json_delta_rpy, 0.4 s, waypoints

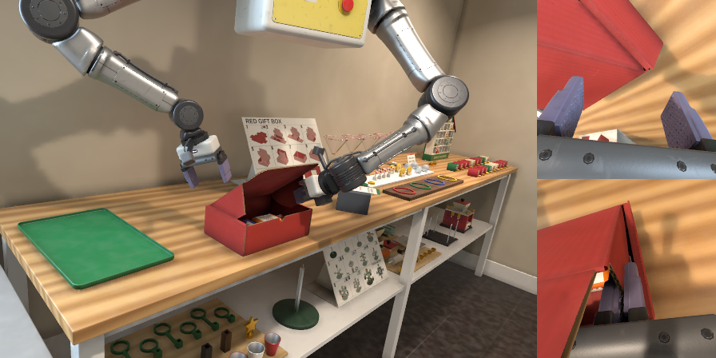R -50 -36 970, 78 23 -58, 24 -97 -7, 2. L -9 220 1016, -7 -39 -92, 65 68 -34, 83. Base. Camera -892 542 1281, 84 -47 -26, -46 -88 11

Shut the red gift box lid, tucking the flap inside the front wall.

{"right": {"position": {"x": 0.0, "y": -0.2, "z": -2.3}, "rotation": {"roll": -0.2, "pitch": 1.2, "yaw": 0.1}, "grip": 0.00}, "left": {"position": {"x": 35.9, "y": -67.2, "z": -13.7}, "rotation": {"roll": -5.5, "pitch": 14.5, "yaw": -22.0}, "grip": 0.98}, "base": {"forward": 0.0, "left": 0.1, "turn_left": 0.0}}
